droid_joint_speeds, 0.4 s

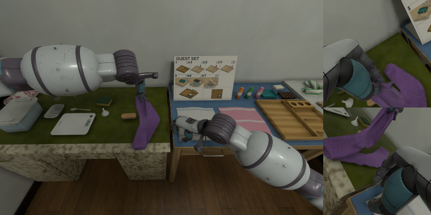R joints 48 49 -42 130 36 -61 22, 576 -95 822, 12 10 -99, 78 61 15, 40, tips 21 28 153, 30 88 154, 6 88 155. L joints 115 45 -95 116 51 -77 81, 724 105 958, -3 0 -100, -100 -7 3, 0, tips 18 -47 153, 30 -62 155, 5 -63 155. Torso joints 439. Base. Head 0 46. Camera 216 0 1395, 70 0 -72, 0 -100 0

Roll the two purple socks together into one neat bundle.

[0.00, 0.00, 0.00, 0.00, 0.00, 0.00, 0.00, 0.66, 0.000, 0.000, 0.000, 0.000, 0.000, 0.000, 0.000, 0.000, 0.000, -0.01, -0.08, -0.02, -0.18, -0.04, 0.03, 0.02, 1.00, 0.000, 0.000, 0.000, 0.000, 0.000, 0.000, 0.000, 0.000, 0.000, 0.001, 0.000, 0.000, 0.000, 0.00, 0.00]
